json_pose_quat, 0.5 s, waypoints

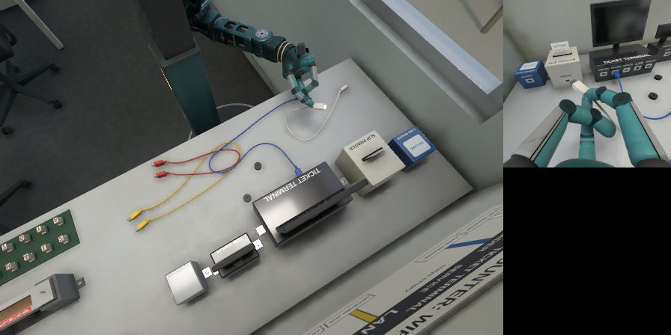R 154 -340 129, -15 -94 -29, -78 29 -55, 14, tips 0 29 103, 6 4 150, -7 4 153. Base. Camera -203 -677 798, 15 34 -93, 87 -50 -5
{"arm": {"position": [0.154, -0.340, 0.129], "rotation": [0.314, 0.315, -0.740, 0.505], "gripper": 0.014, "thumb": [0.000, 0.029, 0.103], "index": [0.006, 0.004, 0.150], "middle": [-0.007, 0.004, 0.153]}, "base": [0.000, 0.000, 0.000]}

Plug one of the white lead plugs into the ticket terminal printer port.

{"arm": {"position": [0.110, -0.367, 0.103], "rotation": [0.440, 0.212, -0.772, 0.407], "thumb": [0.000, 0.029, 0.104], "index": [-0.007, -0.004, 0.140], "middle": [0.008, -0.005, 0.143]}}
